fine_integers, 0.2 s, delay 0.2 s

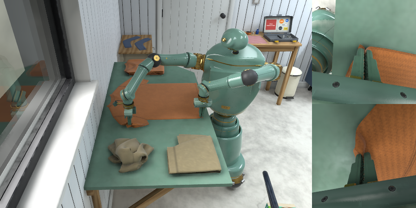R 540 -564 30, 0 0 -100, -94 -35 0, 4. L 298 -146 24, 0 0 -100, 35 -94 0, 4. Base. Camera 1731 17 1039, -79 -27 -55, -32 95 0
53966,-56352,3006,-25765,17931,-27,351,29823,-14641,2367,30886,5562,-12,359,0,0,0

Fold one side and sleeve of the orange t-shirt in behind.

52374,-56890,6538,-25777,17942,11,0,29556,-14721,4221,30893,5562,-24,0,-2,7,1
